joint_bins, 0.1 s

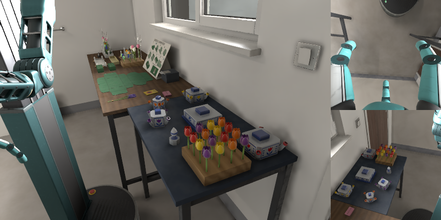R joints 81 36 73 -43 -111 -96, 85 -482 252, 0 0 -100, 100 0 0, 148, tips 0 -84 153, 73 42 153, -73 42 153. Torso joints 845. Base. Camera 559 -840 608, -8 88 -46, 100 5 -7

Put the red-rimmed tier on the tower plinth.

128 128 129 128 128 128 255 128 128 128 128 128 128 128 128 128 128 142 128 128
